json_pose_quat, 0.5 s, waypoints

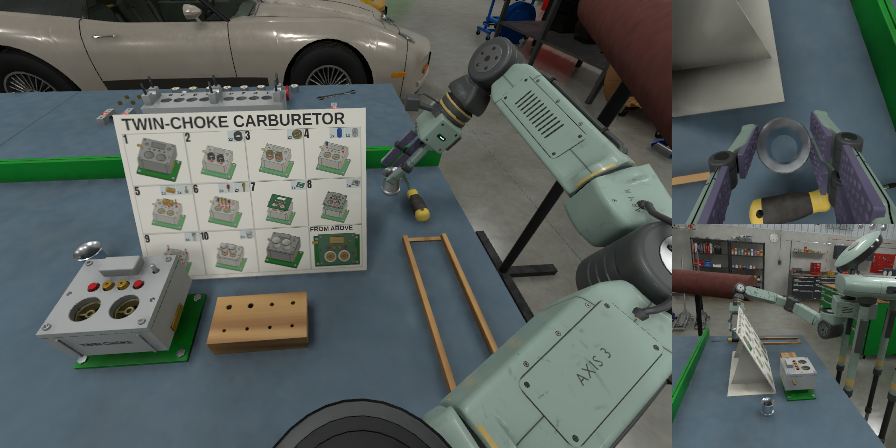R 777 10 979, -7 56 -83, 99 13 1, 45. Base. Head 13 45. Camera 235 18 1334, 69 15 -70, 22 -98 0
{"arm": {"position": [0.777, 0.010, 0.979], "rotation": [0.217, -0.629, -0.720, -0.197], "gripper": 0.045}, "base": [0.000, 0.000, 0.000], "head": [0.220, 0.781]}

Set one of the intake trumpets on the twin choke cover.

{"arm": {"position": [0.637, -0.029, 1.009], "rotation": [0.239, -0.554, -0.779, -0.171], "gripper": 0.036}}
